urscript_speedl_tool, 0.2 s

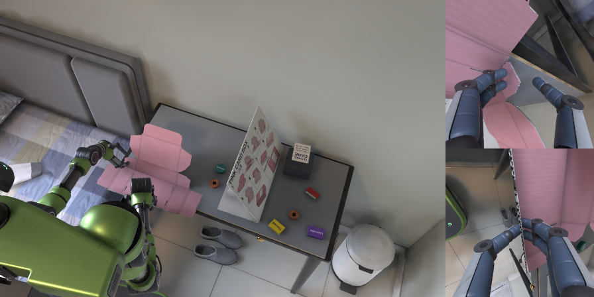R -296 1576 737, 12 90 41, 36 -43 83, 0, tips 0 -5 145, 12 8 146, -12 9 146. L -445 1584 984, 54 83 16, -20 -6 98, 42, tips 0 30 146, 12 -29 146, -12 -29 147. Base. Camera 1633, 1 84 55, 100 -1 0

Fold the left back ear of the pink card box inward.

speedl(in_tool([0.000, 0.000, 0.000, 0.00, 0.00, 0.00]), a=5) # right
rq_move(255) # right
set_thumb([0.000, 0.000, 0.000]) # right
set_index([0.000, 0.000, 0.000]) # right
set_middle([0.000, 0.000, 0.000]) # right
speedl(in_tool([-0.089, -0.127, 0.060, 0.00, 0.00, 0.00]), a=5) # left
rq_move(170) # left
set_thumb([0.000, 0.000, 0.000]) # left
set_index([0.000, 0.000, 0.000]) # left
set_middle([0.000, 0.000, 0.000]) # left
set_base([0.000, 0.000, 0.00])
